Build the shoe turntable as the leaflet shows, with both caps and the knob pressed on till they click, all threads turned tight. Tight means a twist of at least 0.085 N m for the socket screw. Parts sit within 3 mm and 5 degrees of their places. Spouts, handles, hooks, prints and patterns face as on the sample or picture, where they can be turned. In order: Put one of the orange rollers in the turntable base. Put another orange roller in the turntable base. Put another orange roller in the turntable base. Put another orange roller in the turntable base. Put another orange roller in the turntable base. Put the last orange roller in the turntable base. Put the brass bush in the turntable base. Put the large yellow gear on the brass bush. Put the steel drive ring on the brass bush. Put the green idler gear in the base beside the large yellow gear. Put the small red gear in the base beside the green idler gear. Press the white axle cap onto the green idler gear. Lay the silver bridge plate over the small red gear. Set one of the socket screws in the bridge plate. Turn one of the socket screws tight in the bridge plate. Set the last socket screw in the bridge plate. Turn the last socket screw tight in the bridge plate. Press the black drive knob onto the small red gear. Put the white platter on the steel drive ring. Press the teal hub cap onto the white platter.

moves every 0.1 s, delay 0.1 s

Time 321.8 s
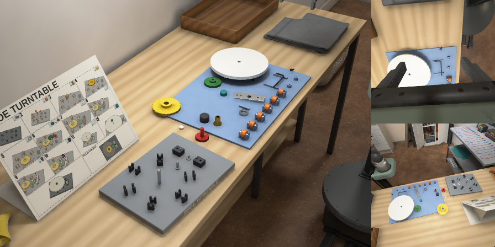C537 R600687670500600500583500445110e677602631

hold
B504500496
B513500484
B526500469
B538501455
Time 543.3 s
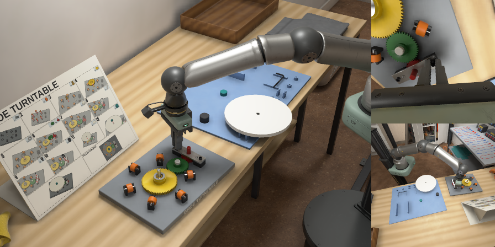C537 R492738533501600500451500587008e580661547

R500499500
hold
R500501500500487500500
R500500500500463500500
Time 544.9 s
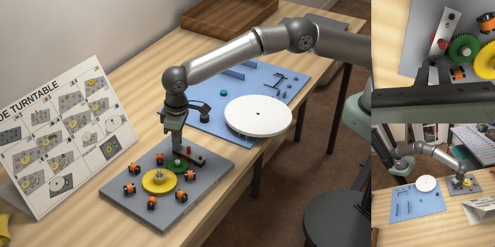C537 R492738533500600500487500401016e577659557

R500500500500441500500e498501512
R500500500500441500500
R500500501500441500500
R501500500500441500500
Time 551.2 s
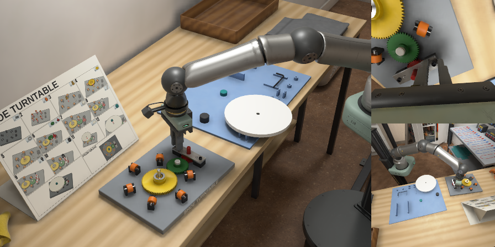C537 R492738532500600500452500588017e580661547

R500500501500464500500
R500499501500448500500
R500499500500444500500
R500500500500443500500
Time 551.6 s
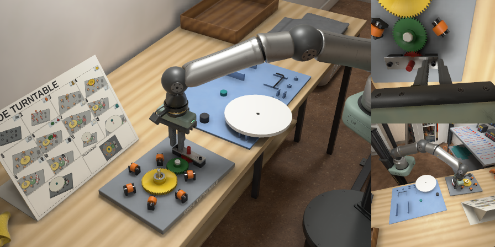C537 R492738533500600500412500547017e579660549

R500501500500443500500
R500500501500443500500
R500500500500443500500
R500500500500443500500e496500512
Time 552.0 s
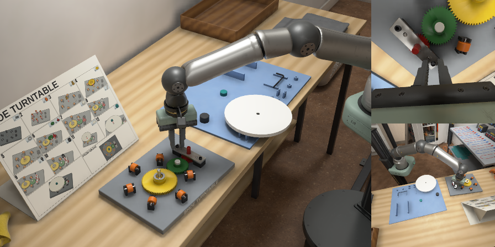C537 R493738533500600500407500463017e579659552

R499500500500443500500
R499499500500443500500
R500500499500443500500
R500500500500443500500
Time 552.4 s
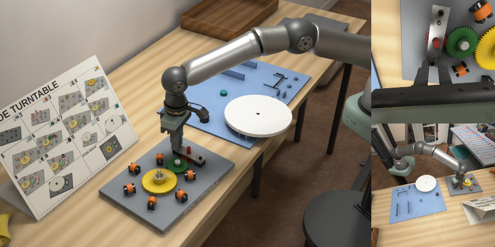C537 R492738532500600500468500405017e577659557

R500500501500443500500
R500500500500443500500
R501500500500443500500
R500500500501443500500
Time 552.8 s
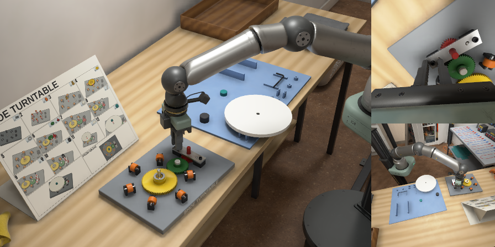C537 R492738533500600500552500414017e576659561

R500500500501443500500
R500501500500443500500
R500500500500443499500
R500500500500443500500
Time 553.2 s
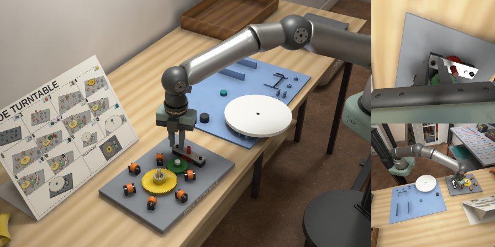C537 R492738533500600500599500484017e575660564

R500500500500443500500
R500499500500443500500
R500501500500443500500
R501501500500443500500
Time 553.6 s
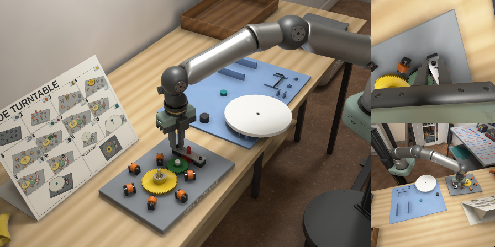C537 R492738533500600500576500565017e574661567

R500500500500443500500
R500500500500456500500
R500500500500479500500
hold
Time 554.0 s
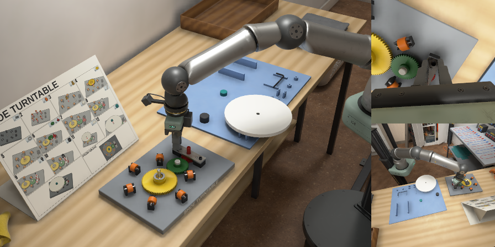C537 R493738533500600500515500599017e573662570

hold
hold
R500500500500501500483
hold
hold
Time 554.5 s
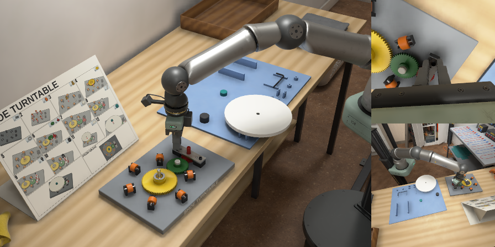C537 R492738533500600500514500599008e573662570

hold
R500500499500512500500
R500500499500535500500
R500500499500551500500e501498497
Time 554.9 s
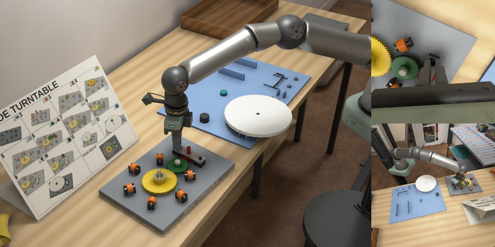C537 R492738533500600500528500596008e573662569

R500500499500555500500
R500500499500556500500
R500500499500556500500
R500500499500555500500
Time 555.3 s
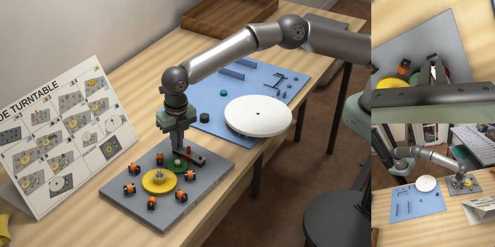C537 R492738533500600500590500543008e574661567

R500500499500556500500
R500500499500556500500
R500500499500556500500
R500500499500556500500
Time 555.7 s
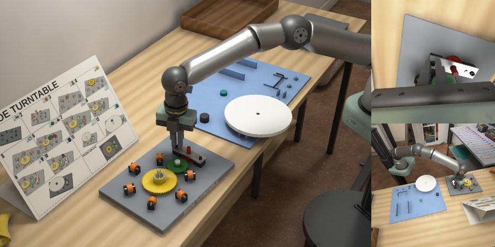C537 R492738533500600500592500461008e575660564

R500500499500556500500
R500500499500555500500
R500500499500556500500
R500500499500556500500
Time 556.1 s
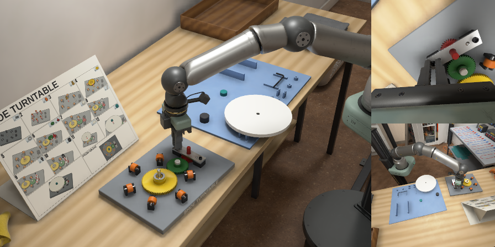C537 R492738533500600500531500405008e576659560

R500500499500556500500
R500500499500556500500
R500500499500555500500
R500500499500555500500
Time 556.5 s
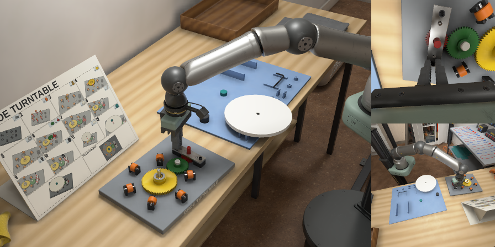C537 R493738533500600500449500414008e577659556

R499500499500556500500
R500500499501556500500
R500500500501556500500
R499500500500556500500
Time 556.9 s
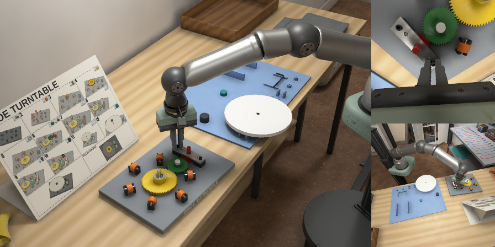C537 R493738533500600500402501481008e578659553

R499500501500556500500
R500500500500543501500
R500500500500521501500
hold
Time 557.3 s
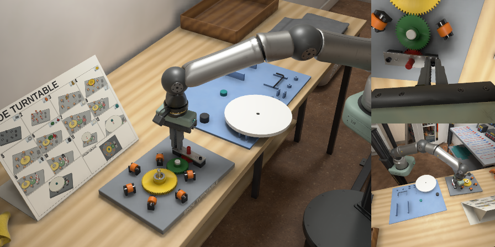C537 R492738533500600500412500548007e579660549

hold
R500500500500526500500
R500500500500547500500
R500500500500534500500
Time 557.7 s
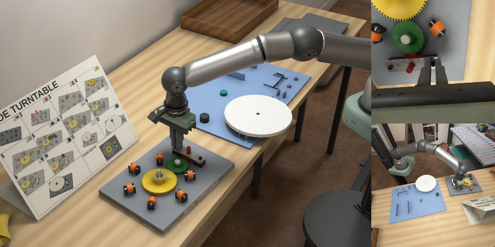C537 R492738533500600500428500570008e579660548

R501500500500512500500
hold
hold
R501500500500517499500
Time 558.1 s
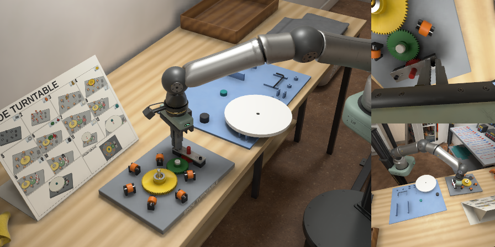C537 R492738533499600500444500583008e580660547

R501500500500532499500
R500500500500523500500
R500500500500508500500
hold
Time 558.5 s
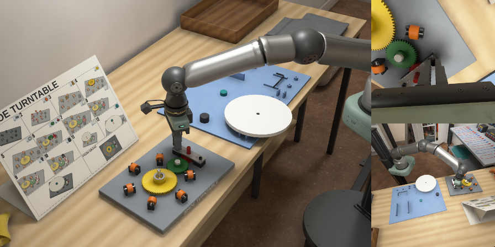C537 R492738533500600500472500596008e580661546

hold
R500500499500499500536
hold
hold
R500500501
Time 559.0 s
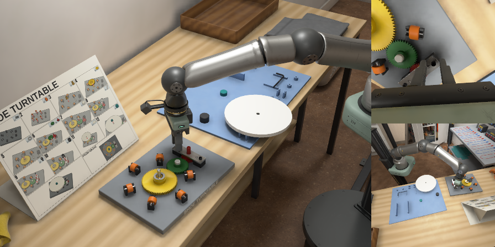C537 R492738532500600500472500596041e580661546

R500498502
R503491506500495500500
R507485512500489500500e506480509
R512487523500482500500
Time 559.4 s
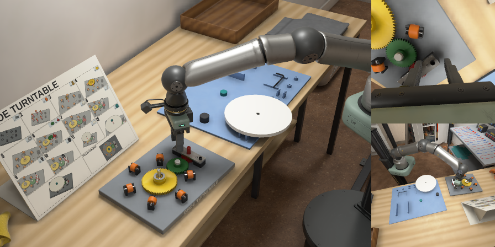C537 R493737534500600500469500595043e581659546

R516494532500475500500
R518499534500472500500
R518501534500471500500
R518503533500471500500
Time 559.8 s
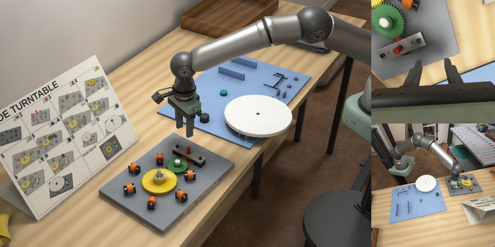C537 R499733546500600500439500579043e585647553

R517503533500471500500
R517503533500471500500
R518504534500471499500
R519505534500472499500
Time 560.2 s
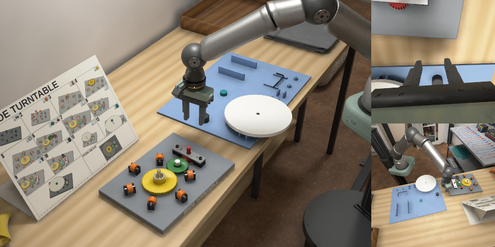C537 R506735561499600500411500545043e589638562

R518507534500474500500
R513510526500482500500
R508511517500491500500
R504508508501496500500
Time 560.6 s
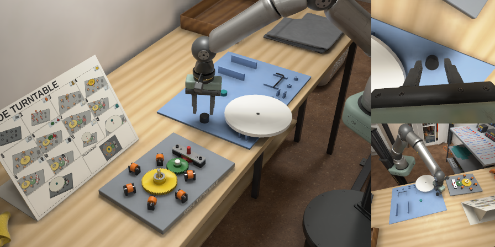C537 R513738575500600499400500510043e591633571

hold
R500500499500500500500
hold
R500501500
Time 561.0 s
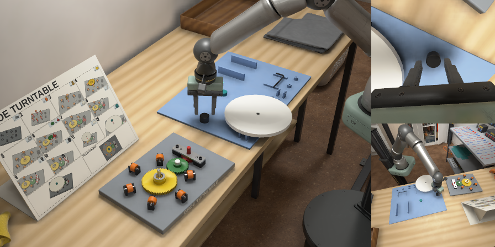C537 R514740577500600500400500506043e591633572

R499507499
R499514499
R499515500
R500512500
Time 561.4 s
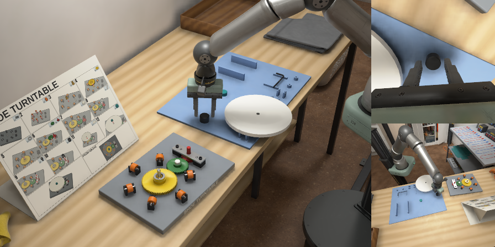C537 R514743577500600500400500507043e590634572

R500506500
R500502500
hold
hold
R500500500500500500460
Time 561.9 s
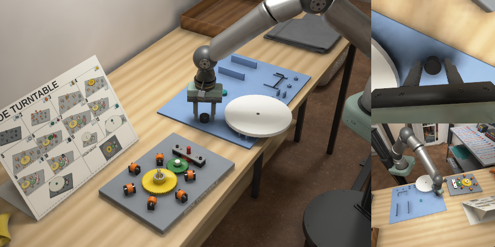C537 R514746577500600500400500507043e588636572

R500500500500500500460
R500500500500500500462
hold
R500494498
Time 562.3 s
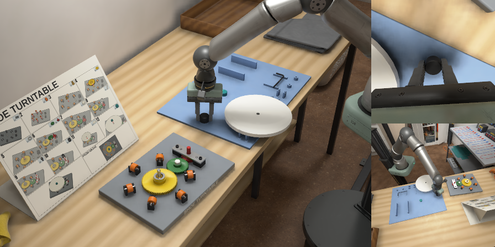C537 R514746577500600500400500507031e588636572

R499483493500499500500
R495477482500497500500
R490477466500494500500
R487481454500493499500
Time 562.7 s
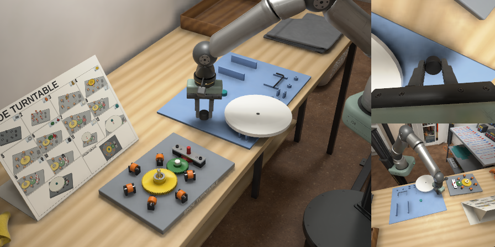C537 R513740573500600500400500504031e590634570

R485484449500492500500
R485488448500491500500
R485488447500491500500
R485489448500492500500
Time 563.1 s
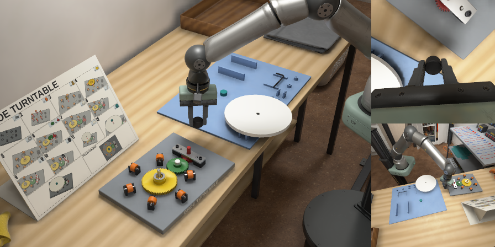C537 R508733551500600500400500492031e589637561

R486491450500493500500
R488496458499495500500
R492503471499497501500
R495506484
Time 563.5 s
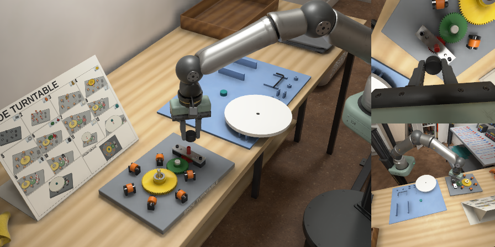C537 R502729530501600500402501482031e586645552

R498504494500499500500
hold
hold
hold
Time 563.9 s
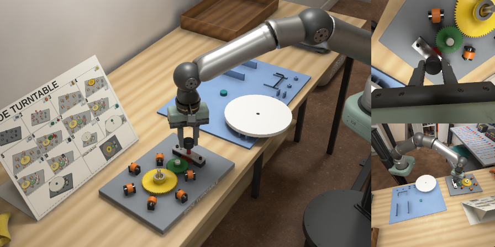C537 R501731526500600500402500480031e585648550

R500504500
R500508500
R500509500
R500508500
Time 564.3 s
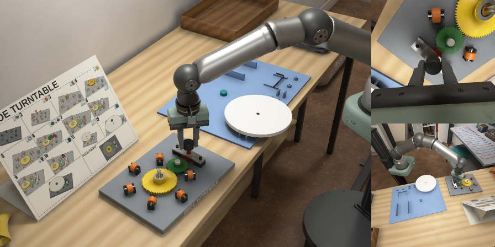C537 R501733526500600500402500480031e585649550

hold
hold
R500499500
R500492500
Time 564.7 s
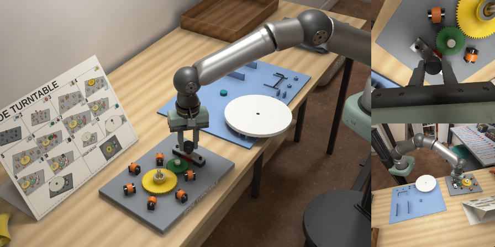C537 R501734526500600500402500480031e584650550

R500490500
R500492500
R500496500
hold
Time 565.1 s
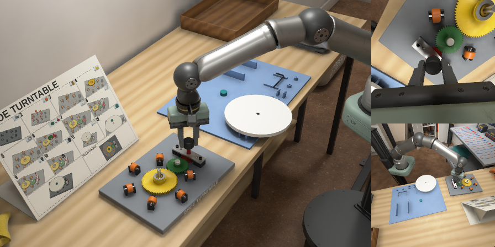C537 R501731526500600500402500480031e585648550

hold
R500504500501500501500
R500509500
R500509500
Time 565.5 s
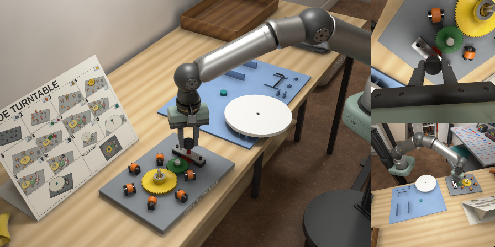C537 R501732526499600500402499480031e585648550

R500507500
R501504500
hold
R500501500
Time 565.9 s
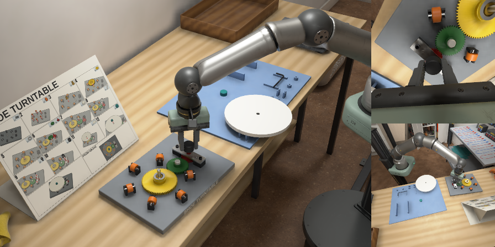C537 R501734526499600500402499480031e585649550

hold
R500502500
R500506500
R500511500
R500516500
R500520500
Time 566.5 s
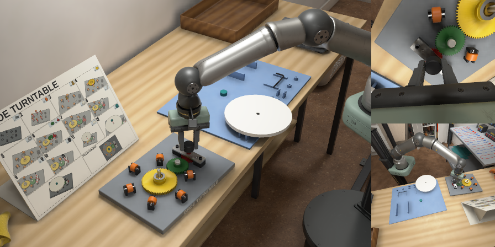C537 R501734526499600500402499480031e585649550

R500521500
hold
hold
hold
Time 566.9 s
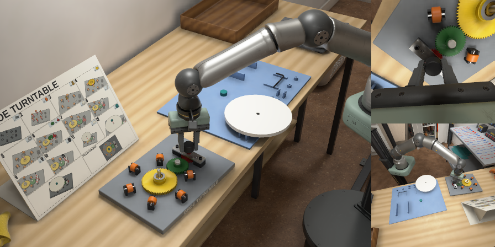C537 R501736526499600500402499480031e584650549

R500508500
R500500500e499499504
R500496500
R500493500
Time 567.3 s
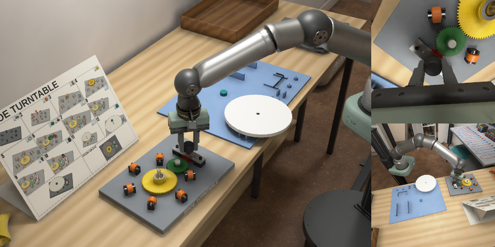C537 R501736526499600501402500480031e584650550

hold
hold
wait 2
R500501500
R500504500
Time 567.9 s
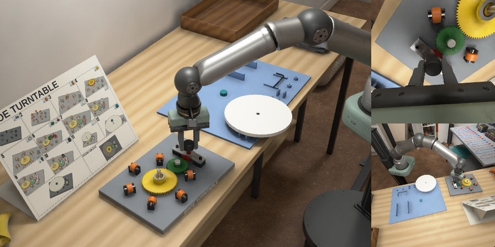C537 R501734526499600501402499480031e584649551

R500505500
hold
hold
hold
R500500500500500500510
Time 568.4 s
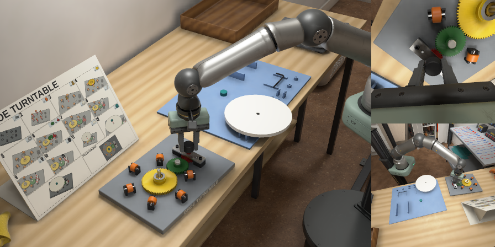C537 R501735526499600501402499480031e584650550

R500500500500500500508
hold
hold
R500494500
